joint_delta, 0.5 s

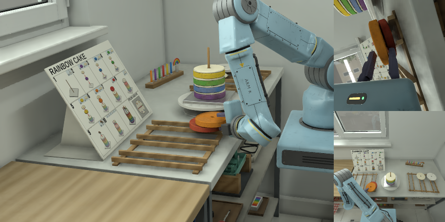R joints -46 52 23 135 138 -112 -45, 347 193 40, 72 -64 -26, -19 18 -97, 30. Torso joints 449. Base. Camera -19 1576 570, 35 -88 -31, -94 -35 -5

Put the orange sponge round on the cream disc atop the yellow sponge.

R438517434487546456533500
